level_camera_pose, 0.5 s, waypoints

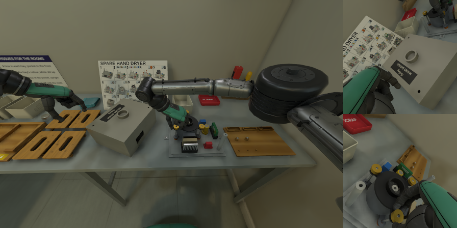R 25 376 347, 0 100 -2, 99 0 12, 19, tips 10 28 124, 23 61 125, 6 62 126, -10 43 56, -22 42 51. L -375 288 328, 1 100 0, -67 1 -74, 39, tips 15 -9 124, 15 -84 126, 7 -43 74, -10 -40 66, -22 -39 60. Base. Camera 481, 0 66 75, 100 0 0
R506594337500600498599500512019t500500500i500500500m500500500r500500500l500500500 L406572332501600500433501426039t500500500i500500500m500500500r500500500l500500500 B500500500

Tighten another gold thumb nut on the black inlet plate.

R506589337500600498597500525037t504493500i500512501m500509500r500499506l500499504 L406572332501600500433500426040
